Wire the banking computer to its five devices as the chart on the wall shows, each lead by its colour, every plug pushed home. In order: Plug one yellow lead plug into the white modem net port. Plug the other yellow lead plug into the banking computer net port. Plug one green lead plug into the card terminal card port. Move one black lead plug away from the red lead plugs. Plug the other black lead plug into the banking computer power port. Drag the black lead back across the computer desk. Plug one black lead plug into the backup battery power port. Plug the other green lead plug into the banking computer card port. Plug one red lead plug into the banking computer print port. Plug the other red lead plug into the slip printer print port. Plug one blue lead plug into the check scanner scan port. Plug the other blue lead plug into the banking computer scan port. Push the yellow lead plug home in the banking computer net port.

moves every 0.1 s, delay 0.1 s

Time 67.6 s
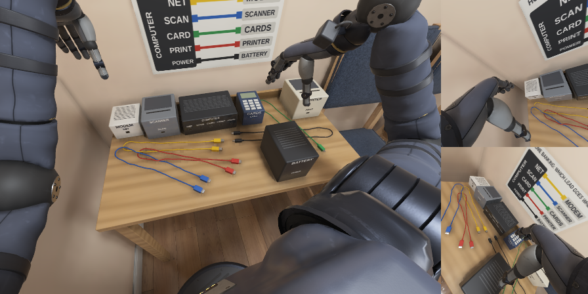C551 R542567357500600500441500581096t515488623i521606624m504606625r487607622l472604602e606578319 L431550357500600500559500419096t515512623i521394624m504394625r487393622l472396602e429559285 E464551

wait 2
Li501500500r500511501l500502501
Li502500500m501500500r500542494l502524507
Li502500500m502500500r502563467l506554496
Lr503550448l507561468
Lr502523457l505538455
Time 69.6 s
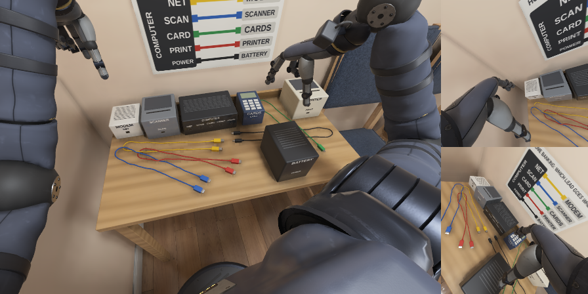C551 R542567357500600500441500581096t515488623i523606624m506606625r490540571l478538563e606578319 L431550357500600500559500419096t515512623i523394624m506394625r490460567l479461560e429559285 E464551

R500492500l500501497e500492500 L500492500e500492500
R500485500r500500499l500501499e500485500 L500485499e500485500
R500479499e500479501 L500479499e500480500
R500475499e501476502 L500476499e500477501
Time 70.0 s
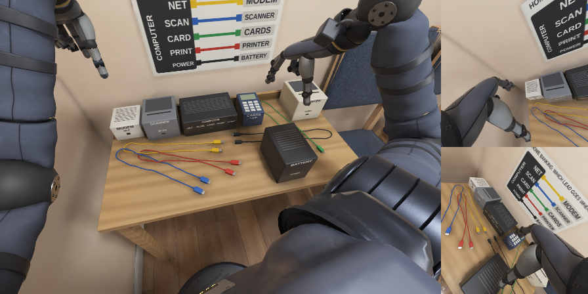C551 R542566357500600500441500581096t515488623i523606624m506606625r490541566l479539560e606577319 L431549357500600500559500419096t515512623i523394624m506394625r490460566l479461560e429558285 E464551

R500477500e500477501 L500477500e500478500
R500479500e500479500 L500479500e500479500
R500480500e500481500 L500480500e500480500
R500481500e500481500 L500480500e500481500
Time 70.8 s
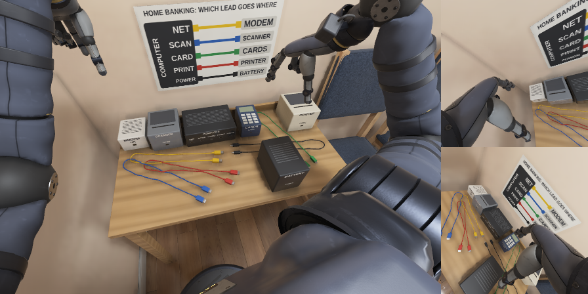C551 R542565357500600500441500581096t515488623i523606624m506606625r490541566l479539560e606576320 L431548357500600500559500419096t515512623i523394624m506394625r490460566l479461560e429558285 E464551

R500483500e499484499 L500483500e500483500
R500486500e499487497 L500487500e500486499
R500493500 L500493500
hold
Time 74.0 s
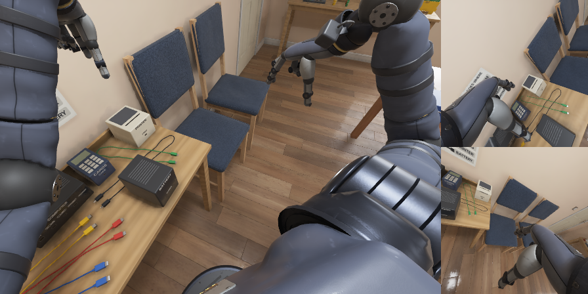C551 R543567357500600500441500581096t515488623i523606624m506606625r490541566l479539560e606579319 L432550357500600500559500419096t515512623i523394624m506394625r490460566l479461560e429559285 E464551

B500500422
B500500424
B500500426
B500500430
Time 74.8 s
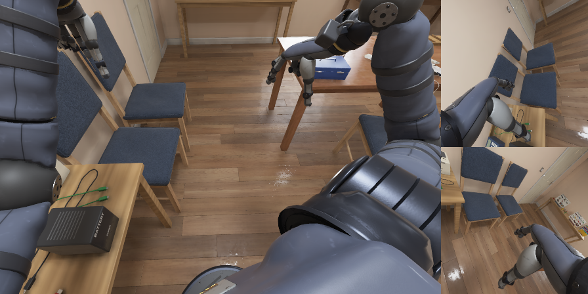C551 R543567357500600500441500581096t515488623i523606624m506606625r490541566l479539560e606579319 L432550357500600500559500419096t515512623i523394624m506394625r490460566l479461560e429559285 E464551

B500500453
B500500459
L499500499 B500500466
R498499499 B500500471
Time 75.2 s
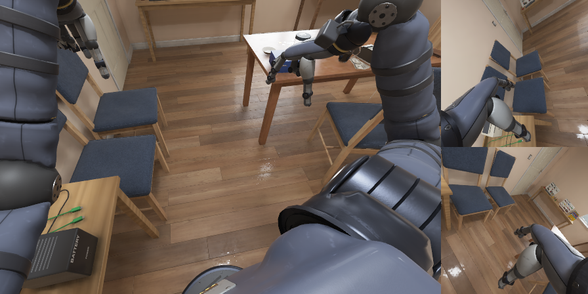C551 R543567357500600500441500581096t515488623i523606624m506606625r490541566l479539560e607579317 L432550357500600500559500419096t515512623i523394624m506394625r490460566l479461560e430559286 E464551

B500500477
B500500484
R499500500 L498500499 B500500491
hold
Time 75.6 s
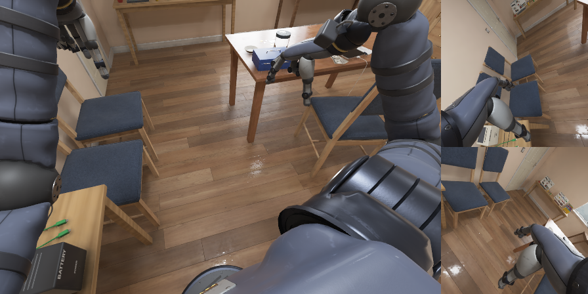C551 R542567357500600500441500581096t515488623i523606624m506606625r490541566l479539560e606578319 L432550357500600500559500419096t515512623i523394624m506394625r490460566l479461560e429559285 E464551

hold
hold
hold
L499500500500501501500
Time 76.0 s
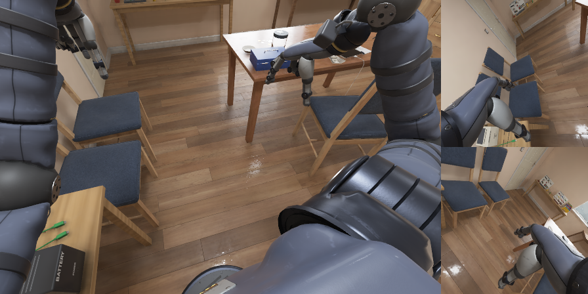C551 R542567357500600500441500581096t515488623i523606624m506606625r490541566l479539560e606578319 L431550357500600500559500419096t515512623i523394624m506394625r490460566l479461560e429559285 E464551

L498500500500502503500
L496500500501503505500
L493499501501504508500e498505498
L491499501500506510500e499506498
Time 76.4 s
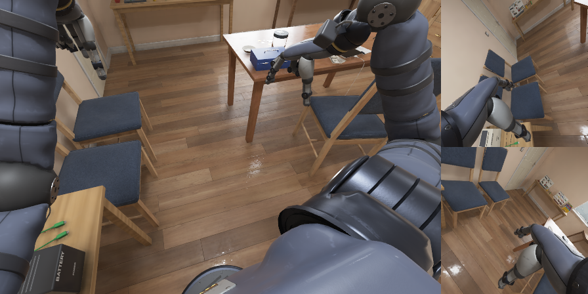C551 R542567357500600500441500581096t515488623i523606624m506606625r490541566l479539560e606578319 L430550357497600500557502418096t515512623i523394624m506394625r490460566l479461560e428560284 E464551

L491499501500507512500e497504499
L491499502500508514500e495506497
L489498502500510516500e495507497
L487498501499510519500e494509496
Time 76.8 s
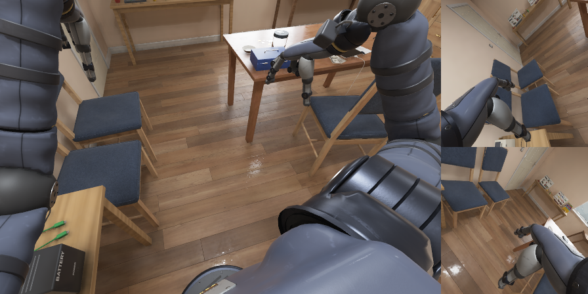C551 R542567357500600500441500581096t515488623i523606624m506606625r490541566l479539560e606578319 L426549358481598502548511413096t515512623i523394624m506394625r490460566l479461560e427562284 E464551

R500500499 L487497500499511521500e493510496
L487495500498512523500e492510495
L487494500497512526500e492510495
L488493500496512529500e493511495
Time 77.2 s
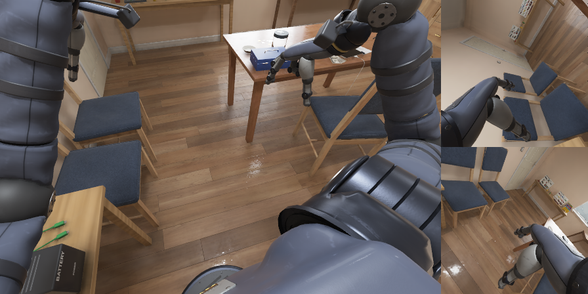C551 R542567357500600500441500581096t515488623i523606624m506606625r490541566l479539560e606578319 L420548358453588506528521406096t515512623i523394624m506394625r490460566l479461560e424566282 E464551

R500500500 L490492499494512531500e493512494
L491489498493511533500e491513492
L492487497493510536500e491514492
L489486495492508539500e488517489
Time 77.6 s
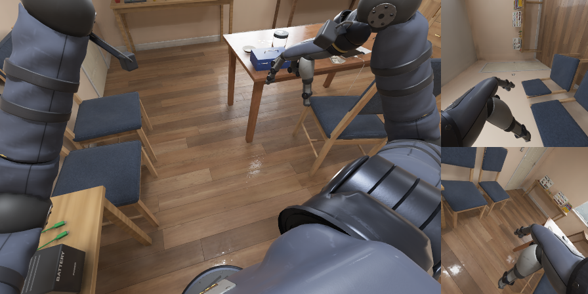C551 R542567357500600500441500581096t515488623i523606624m506606625r490541566l479539560e606579319 L413542358417554512497518402096t515512623i523394624m506394625r490460566l479461560e420571279 E464551

L482483493493506543500e484520485
L474480490493502547500e480524479
L468478483493496552500e476527472
L465478477494491555500e472529465
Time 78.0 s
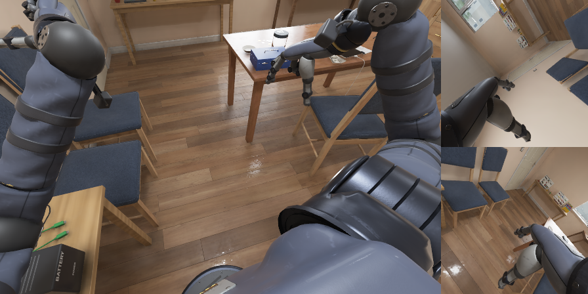C551 R542567357500600500441500581096t515488623i523606624m506606625r490541566l479539560e606578319 L404532356402494517483499401096t515512623i523394624m506394625r490460566l479461560e413580272 E464551

L468481473494488556500e472529459
L478486471492486556500e473527455
L493490473490486555500e475522455
L509492478491491552500e478515458
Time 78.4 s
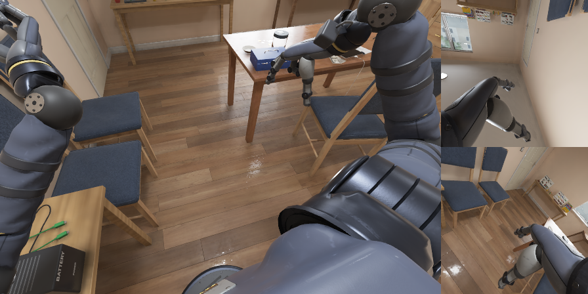C551 R542567357500600500441500581096t515488623i523606624m506606625r490541566l479539560e606578319 L394521344436423508508482402096t515512623i523394624m506394625r490460566l479461560e402592255 E464551

L522493483492496548500e480508462
L530498486491499545500e482504465
L533506488489500544500e483502466
L532517489488500544500e484499466
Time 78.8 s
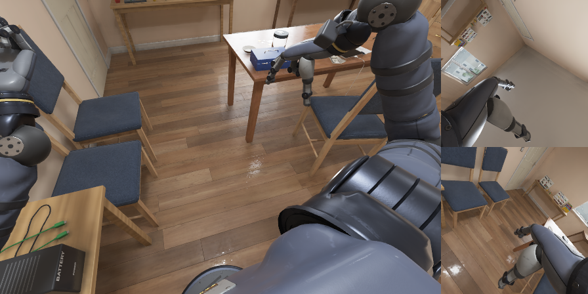C551 R542567357500600500441500581096t515488623i523606624m506606625r490541566l479539560e606578319 L405518337504402518530484406096t515512623i523394624m506394625r490460566l479461560e393597238 E464551

L530529490486499543500e485498465
L526538490484498542500e487498467
L521546489483498542500e490497467
L514552488482498541500e490495468
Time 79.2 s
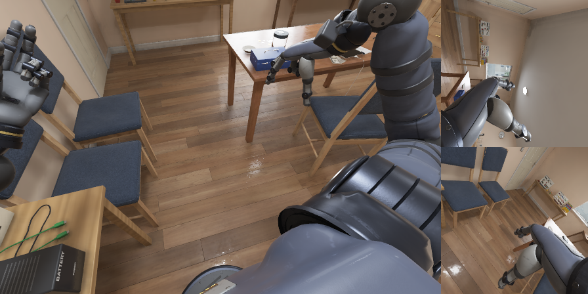C551 R542567357500600500441500581096t515488623i523606624m506606625r490541566l479539560e606578319 L420531333561431538541487410096t515512623i523394624m506394625r490460566l479461560e387596223 E464551

L505557488481497539500e490492469
L497560485481497538500e490489470
L489560481480497537500e491488470
L483558478479496535500e493489473
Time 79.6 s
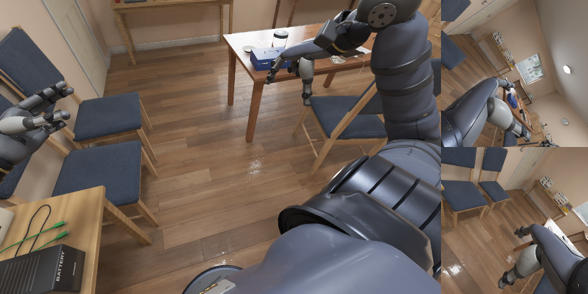C551 R542567357500600500441500581096t515488623i523606624m506606625r490541566l479539560e606578319 L424559328584490553552490415096t515512623i523394624m506394625r490460566l479461560e383593209 E464551

L476554475479496532500e495489475
L471549472480496530500e495487475
L469543469480496528500e496487478
L467538467480495526500e497488480
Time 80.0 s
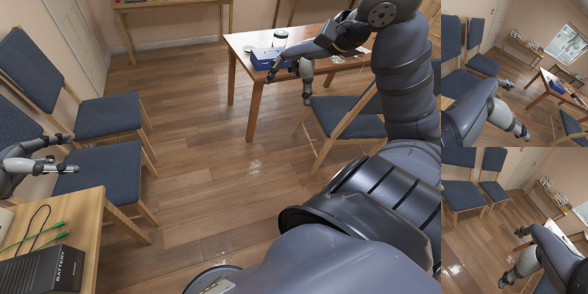C551 R542567357500600500441500581096t515488623i523606624m506606625r490541566l479539560e606578319 L413585317571547552562493422096t515512623i523394624m506394625r490460566l479461560e380588197 E464551

L466531467481495524500e497488481
L468524467483495522500e498489484
L469520468484495519500e499490486
L472515469485495516500e500491489
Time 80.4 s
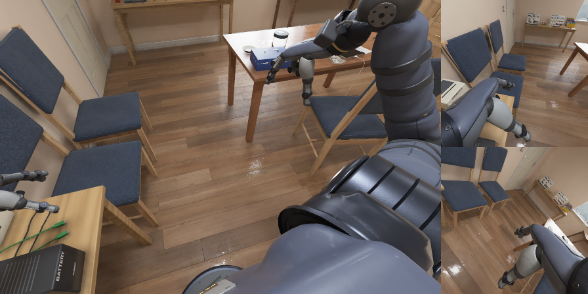C551 R542567357500600500441500581096t515488623i523606624m506606625r490541566l479539560e606578319 L398601301543582538570496429096t515512623i523394624m506394625r490460566l479461560e379582188 E464551

L475510471486496515500e499491490
L478507474488496513500e499491491
L481505478490496510500e500494493
L485503482492497508500e500495495
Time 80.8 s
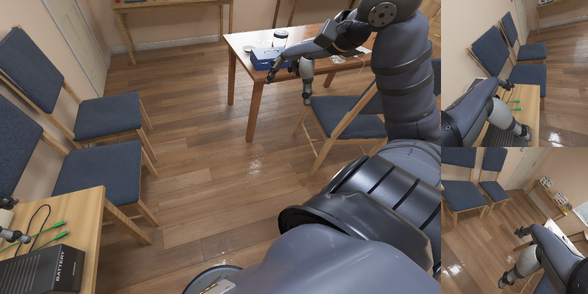C551 R542567357500600500441500581096t515488623i523606624m506606625r490541566l479539560e606578319 L385606287520596521576499435096t515512623i523394624m506394625r490460566l479461560e379578183 E464551

L489502485493498507500e500496496
L492501489495498505500e500497498
L495500494497499503500
hold
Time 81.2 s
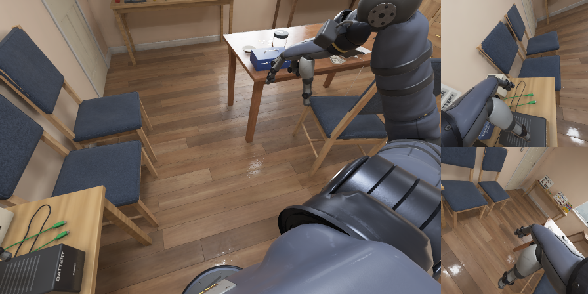C551 R542567357500600500441500581096t515488623i523606624m506606625r490541566l479539560e606578319 L379608280509599512579500438096t515512623i523394624m506394625r490460566l479461560e379576181 E464551

hold
hold
hold
R499502501500501500500
R497506504499502501500
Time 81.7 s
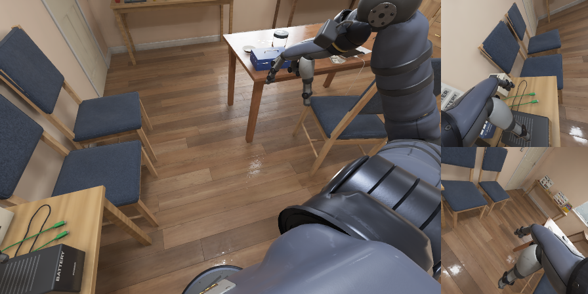C551 R542567357500600500441500581096t515488623i523606624m506606625r490541566l479539560e606578319 L379607280508599511579500438096t515512623i523394624m506394625r490460566l479461560e379576181 E464551

R494510507498504502500e495507502
R490515509497505502500e493511503
R486519511497506502500e491512504
R483523512497507503500e489514503
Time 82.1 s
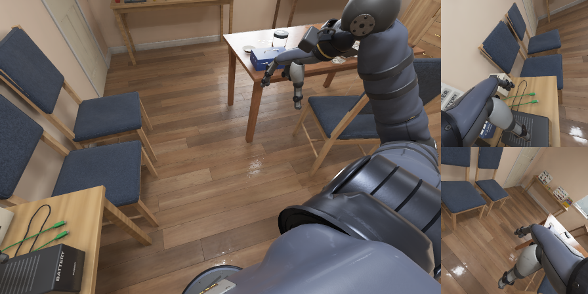C551 R539572360498600496446502584096t515488623i523606624m506606625r490541566l479539560e604581320 L379607280508599511579500438096t515512623i523394624m506394625r490460566l479461560e379576181 E464551

R480527512497507503500e487516503
R477529512497507502500e485517505
R473530511498507502500e483517506
R469530509498507503500e482517506
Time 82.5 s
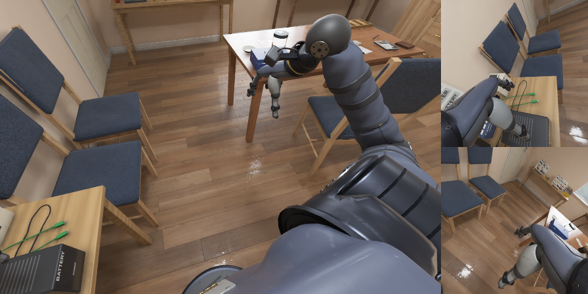C551 R531583365494600492455504589096t515488623i523606624m506606625r490541566l479539560e599587322 L379608280508599511579500438096t515512623i523394624m506394625r490460566l479461560e379576181 E464551

R466530507499506503500e481516506
R465528504500504502500e480515506
R465525501501503501500
R466522499502502501500
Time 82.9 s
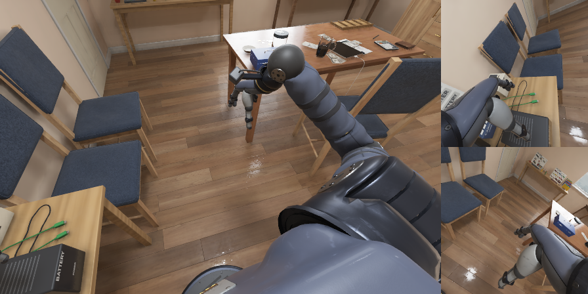C551 R514597368490599491463505593096t515488623i523606624m506606625r490541566l479539560e590594324 L379607280508599511579500438096t515512623i523394624m506394625r490460566l479461560e379576181 E464551

R468520497502501502500
R472516496502501502500e485508504
R476512496e489504505
R482509496502500501500e491503503
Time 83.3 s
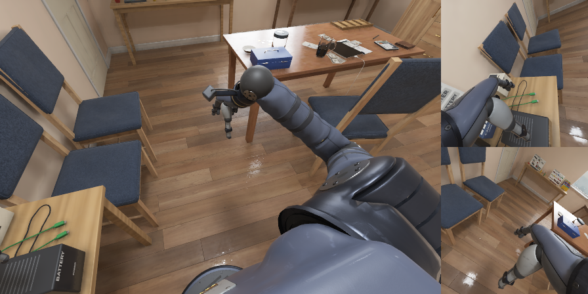C551 R502605367488599493465502594096t515488623i523606624m506606625r490541566l479539560e582599327 L379608280508599511579500438096t515512623i523394624m506394625r490460566l479461560e379576181 E464551

R488506497e494503501
R494502498
hold
hold
